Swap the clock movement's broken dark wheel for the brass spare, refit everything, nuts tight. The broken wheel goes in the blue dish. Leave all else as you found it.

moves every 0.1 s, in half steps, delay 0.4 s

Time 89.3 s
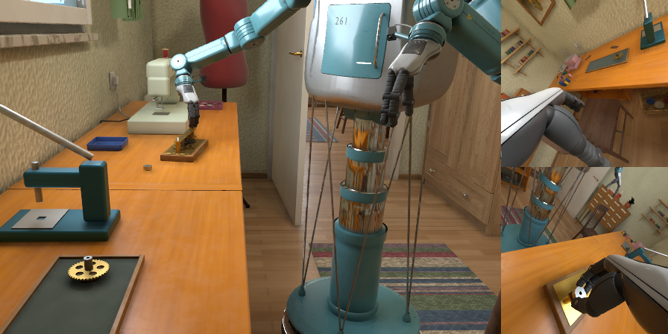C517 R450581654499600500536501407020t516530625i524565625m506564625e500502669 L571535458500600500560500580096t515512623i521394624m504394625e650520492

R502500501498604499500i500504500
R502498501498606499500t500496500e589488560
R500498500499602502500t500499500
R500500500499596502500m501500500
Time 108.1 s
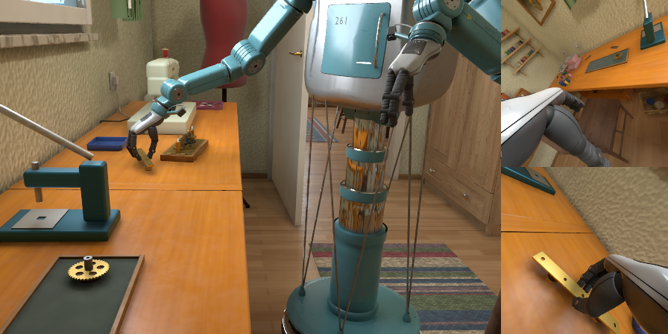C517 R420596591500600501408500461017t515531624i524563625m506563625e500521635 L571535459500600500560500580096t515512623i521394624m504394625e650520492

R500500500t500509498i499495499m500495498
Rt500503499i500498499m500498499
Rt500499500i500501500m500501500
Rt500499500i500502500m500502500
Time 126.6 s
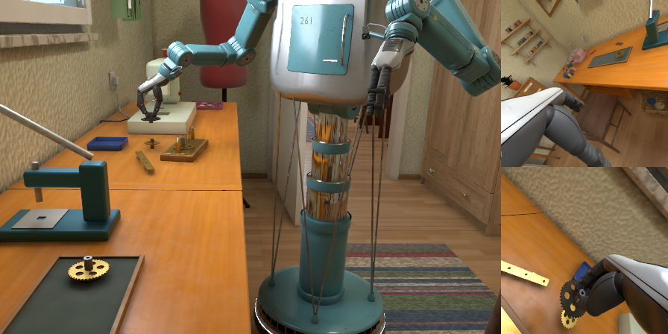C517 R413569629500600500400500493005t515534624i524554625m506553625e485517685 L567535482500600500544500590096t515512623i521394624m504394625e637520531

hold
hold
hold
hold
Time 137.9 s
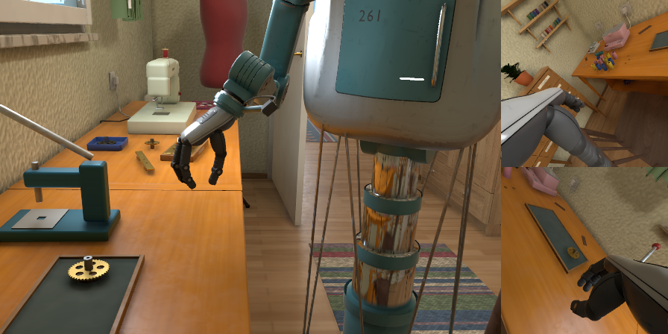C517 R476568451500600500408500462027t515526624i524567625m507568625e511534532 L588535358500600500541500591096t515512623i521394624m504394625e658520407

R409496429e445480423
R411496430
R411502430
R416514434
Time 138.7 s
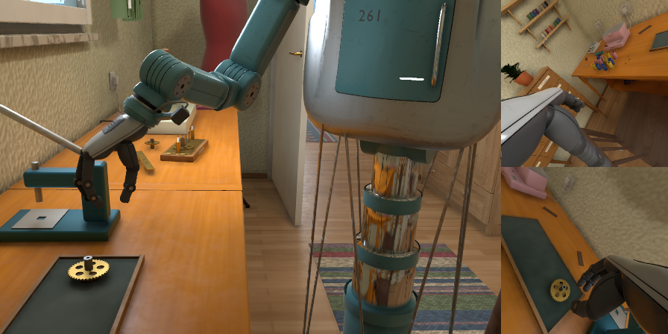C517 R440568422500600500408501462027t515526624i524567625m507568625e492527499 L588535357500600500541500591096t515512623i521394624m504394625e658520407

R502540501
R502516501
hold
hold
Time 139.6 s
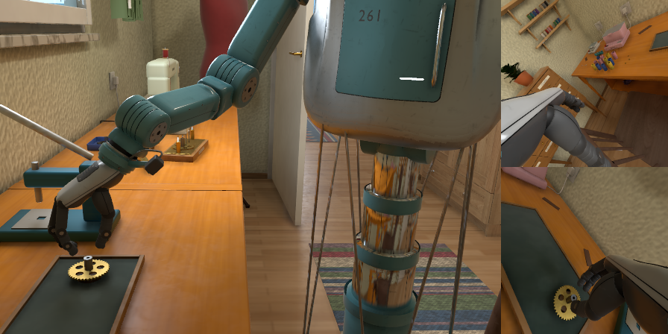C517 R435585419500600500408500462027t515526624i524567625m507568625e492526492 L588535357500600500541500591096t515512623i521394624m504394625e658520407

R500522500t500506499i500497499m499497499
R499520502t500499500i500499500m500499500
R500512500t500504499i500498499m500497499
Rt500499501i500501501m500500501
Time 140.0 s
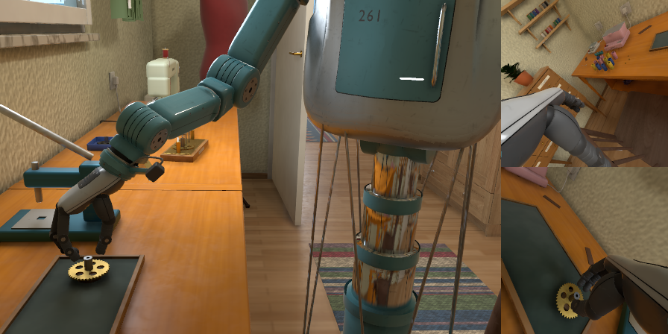C517 R435589419500600500408500462024t515527624i524566625m507566625e493526491 L588535357500600500541500591096t515512623i521394624m504394625e658520407

Rt500502500i500499500m500499500
Rt500499501i500500501
Rt500503500i500495500m500495500
Rt500503500
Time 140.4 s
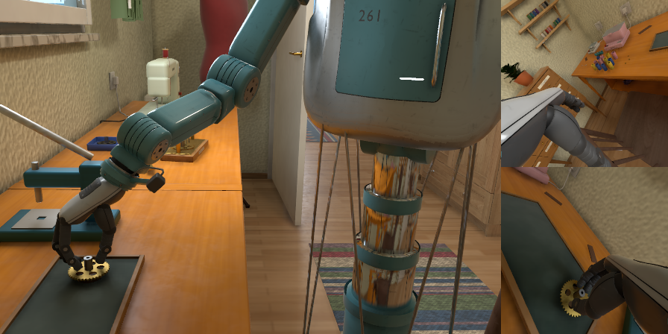C517 R435592419500600500408500462020t515530623i524564625m507564625e493525490 L588535357500600500541500591096t515512623i521394624m504394625e658520407

Rt500504500i500494500m500496500
Rt500503500i500495500m500495500
Rt500503500i500495500m500495500
Rt500504500i500494500m500495500
Rt500499500m500500499
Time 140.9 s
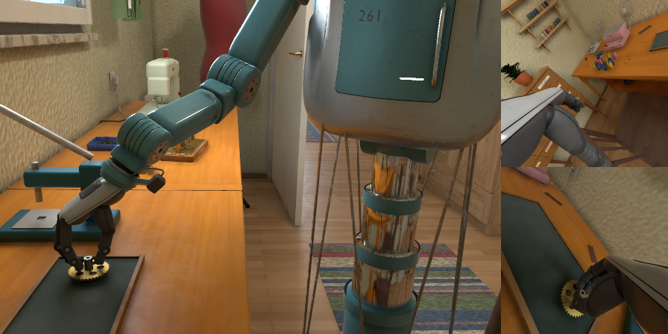C517 R435592419500600500408500462013t515532624i524560625m506560625e493525490 L588535357500600500541500591096t515512623i521394624m504394625e658520407

Rt500504499i499498499m500498499
Rt501510497i499497498m500496498
Rt501512496i499497498m499495498
Rt501509497
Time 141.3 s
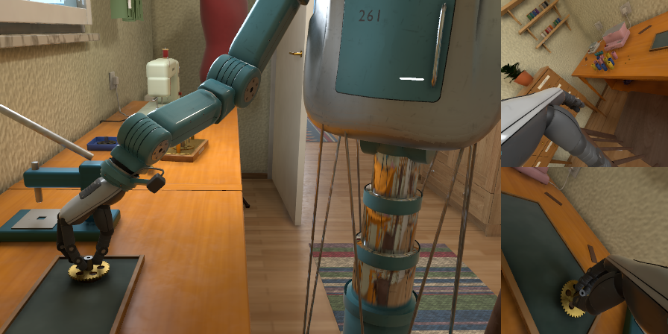C517 R435592419500600500408500462007t515534625i524555626m507557626e493525490 L588535357500600500541500591096t515512623i521394624m504394625e658520407

Rt500507498
Rm500495498
Rt500507498
hold
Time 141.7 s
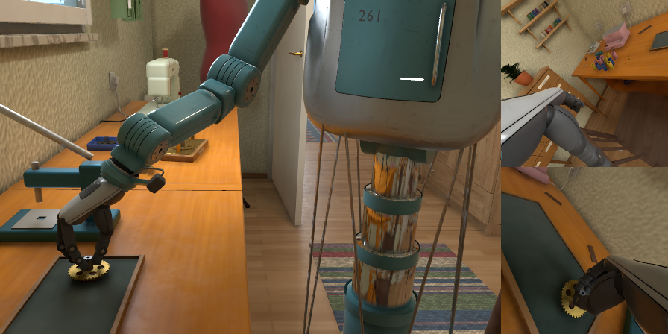C517 R435592419500600500408500462005t516536624i524555625m506557625e493525490 L588535357500600500541500591096t515512623i521394624m504394625e658520407

R500492500t500508497
R500480500t500509497i499496498
R498466499
R499456502
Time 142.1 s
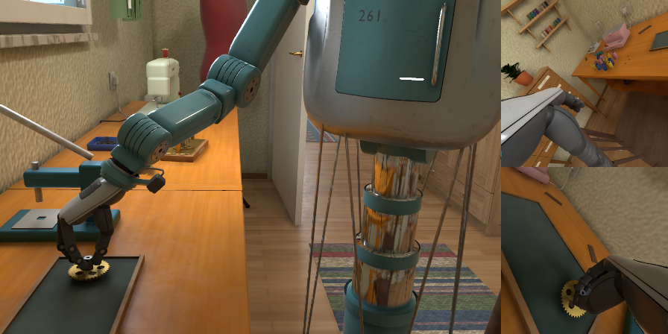C517 R435592419500600500408500462005t516535624i524555625m506556625e493525490 L588535357500600500541500591096t515512623i521394624m504394625e658520407

R499440502t500510497m500494497
R500418500t500511497i499495499e484496517
R510412513500492500500
R526422540500482500500i499495498
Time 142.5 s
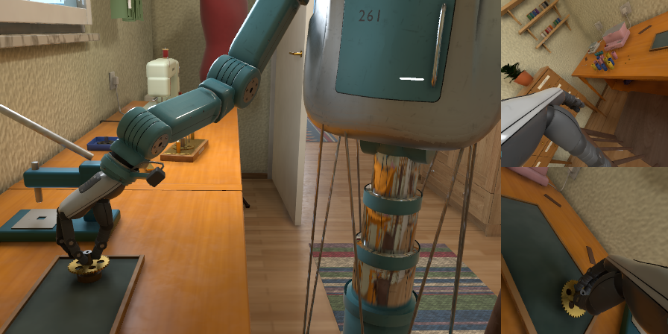C517 R435587419500600500408500462005t516536624i524555625m506556625e492526492 L588535357500600500541500591096t515512623i521394624m504394625e658520407

R543450565501472498500
R554478581501464498500
R559498590503460499500
R562504591503458499500
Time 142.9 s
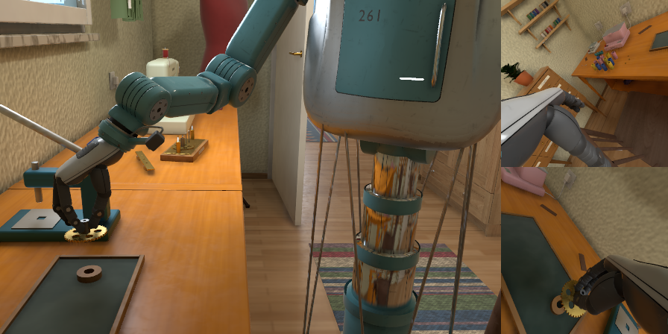C517 R437571421499600500409499458005t516536624i524555625m506556625e490527500 L588535357500600500541500591096t515512623i521394624m504394625e658520407

R562504591501458498500
R562504591501460498500
R560504590500460500500e497446624
R559506588500460500500
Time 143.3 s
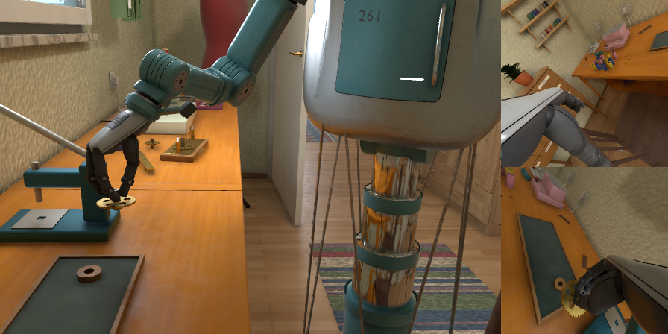C517 R448567437499600500422500437005t516536624i524555625m506556625e491527525 L588535357500600500541500591096t515512623i521394624m504394625e658520407

R553506578501464498500
R542504563501472498500
R528502541501482498500
hold
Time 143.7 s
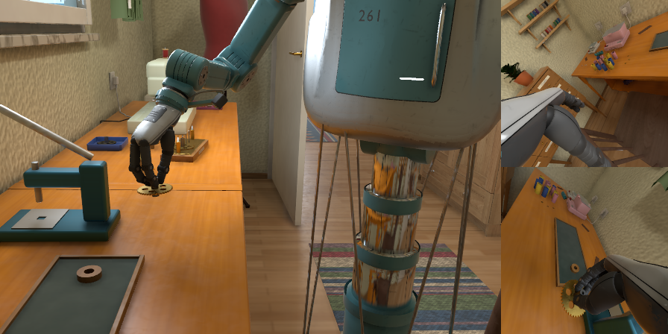C517 R460567456499600500444499417005t516536624i524555625m506556625e491517550 L588535357500600500541500591096t515512623i521394624m504394625e658520407

R503500503
hold
hold
B498498499
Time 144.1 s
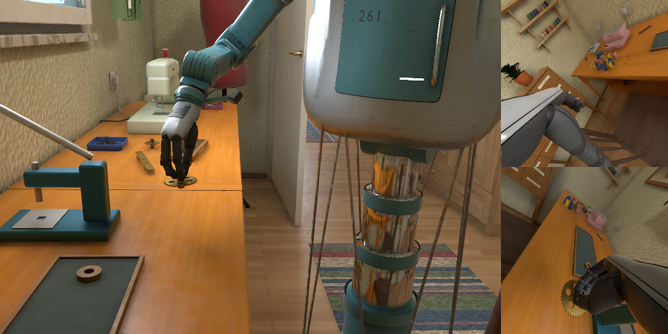C517 R468568467500600500459500409005t516536624i524555625m506556625e491509560 L588535357500600500541500591096t515512623i521394624m504394625e658520407

B492494497
B484489494
B476484491
B469479488
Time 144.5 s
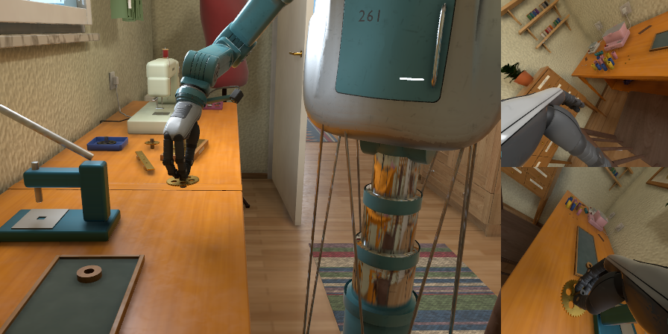C517 R468568468500600501459500409005t516536624i524555625m506556625e491509561 L588535358500600500541500591096t515512623i521394624m504394625e657520407

B462474485
B456469483
B451466481
B448464480
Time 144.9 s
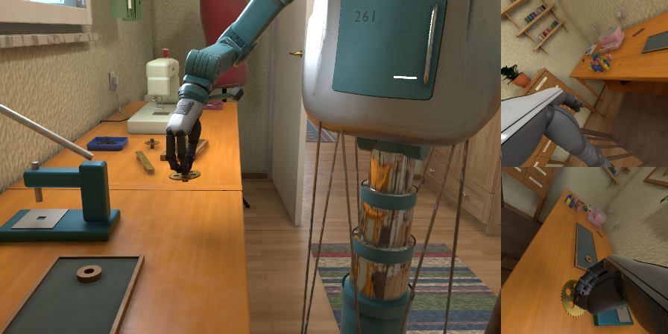C517 R468568482500600501457501410005t516536624i524555625m506556625e493509574 L585535369500600500543500590096t515512623i521394624m504394625e656520417

B445463479
B444462478
B443462478
B445463478
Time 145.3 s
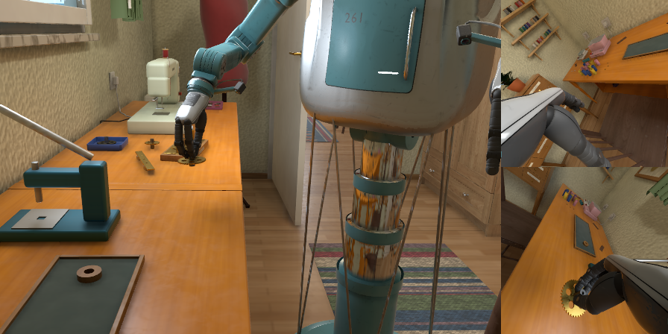C517 R469568514500600501452500412005t516536624i524555625m506556625e499509605 L579535395500600500548500587096t515512623i521394624m504394625e652520438

B447464479
B451466481
B455470483
B461474485
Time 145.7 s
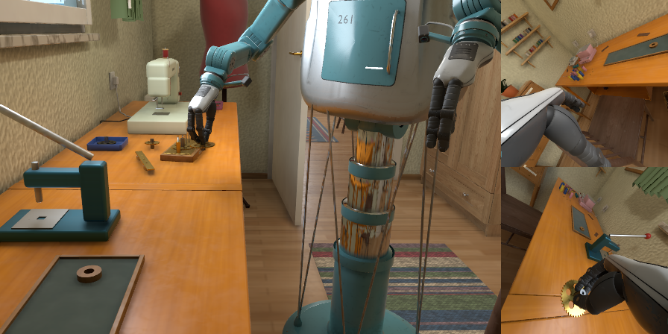C517 R472568552500600500446500416005t516536624i524555625m506556625e508509640 L574535425500600500554500584096t515512623i521394624m504394625e650520463

B468478487
B476482490
B483488493
B491494497
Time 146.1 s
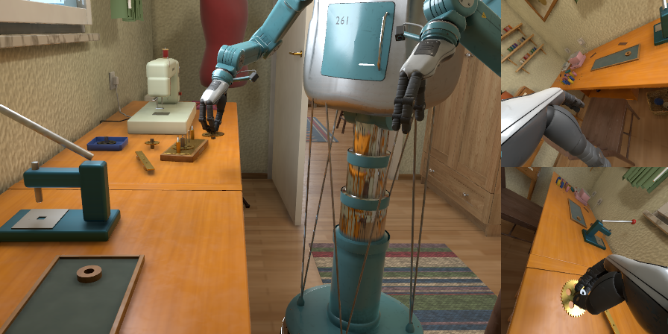C517 R476568582500600500442500419005t516536624i524555625m506556625e517509667 L572535449500600500559500581096t515512623i521394624m504394625e649520483

hold
hold
hold
hold
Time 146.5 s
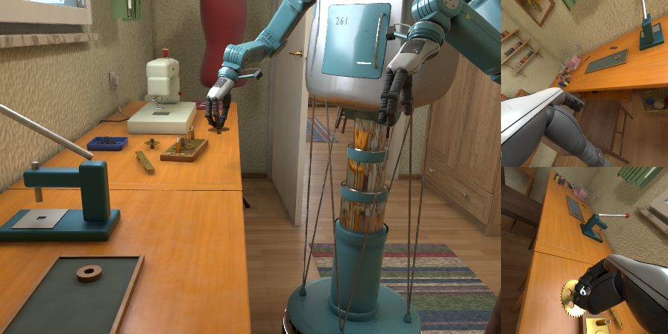C517 R479568594500600500440500420005t516536624i524555625m506556625e521509679 L571535460500600500560500580096t515512623i521394624m504394625e649520492

hold
hold
hold
R486498518500514500500
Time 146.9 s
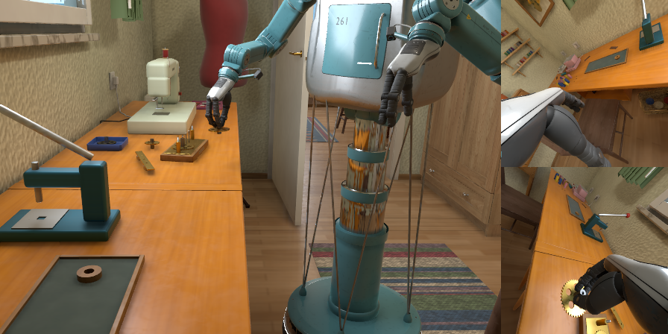C517 R478568593500600501440500420005t516536624i524555625m506556625e521509678 L571535459500600500560500580096t515512623i521394624m504394625e649520492

R468498536498528499500
R453498556498544499500
R440496570500556500500
R433496577502564501500
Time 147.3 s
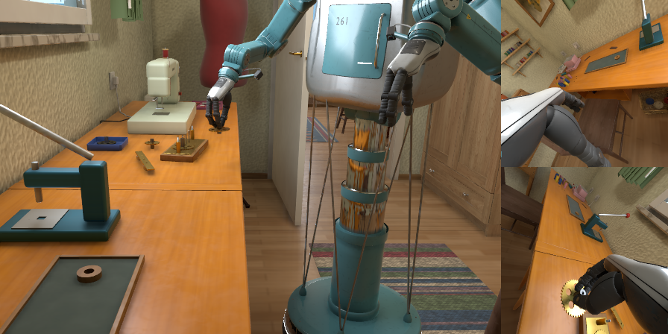C517 R478568593500600501439500421005t516536624i524555625m506556625e521509678 L571535459500600500560500580096t515512623i521394624m504394625e649520492

R429496580502566501500
R429494580502564501500
R429496580502564501500
R433510577502562501500
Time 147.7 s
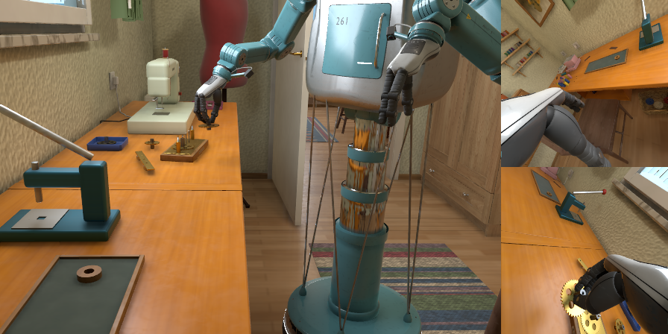C517 R466568608501600500413500450005t516536624i524555625m506556625e529512679 L571535459500600500560500580096t515512623i521394624m504394625e650520492

R439524567501556503500
R460538546501538503500
R481542522500518500500
R495530506500506500500t501511496i499496499m499493496
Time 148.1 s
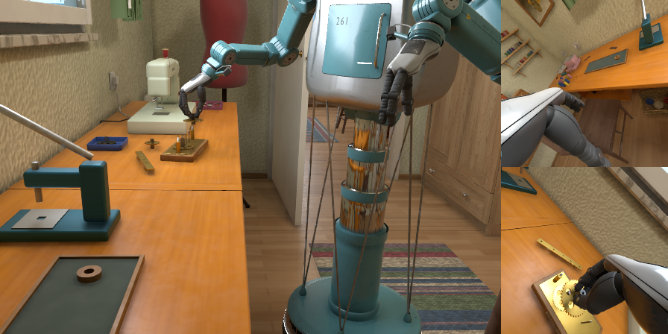C517 R452568624501600500400501493005t516536624i524555625m506556625e531518674 L571535459500600500560500580096t515512623i521394624m504394625e650520492

hold
hold
hold
hold
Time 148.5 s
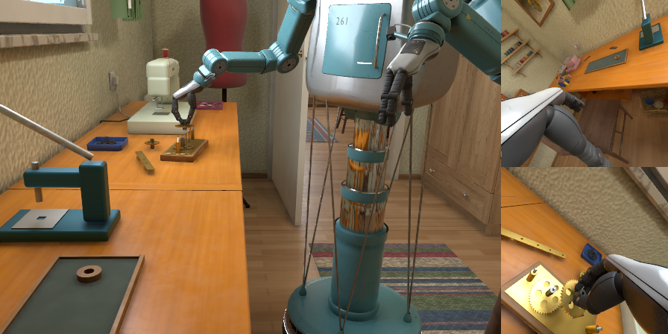C517 R446575630501600500401501511005t516536624i524555625m506556625e531522669 L571535459500600500560500580096t515512623i521394624m504394625e649520492

R501502503
R502504505
R504506506
R504506506
R503506503
